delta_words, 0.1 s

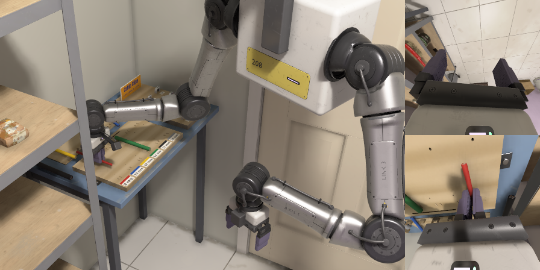R -335 1053 1383, 0 100 1, -46 1 -89, 7. L 132 971 960, 0 100 0, 66 0 -75, 94. Base. Camera 1903, 1 57 82, 100 -2 0

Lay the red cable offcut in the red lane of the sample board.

R right 23 down 5 near 33 cw 1 close 7 L right 0 B500500500
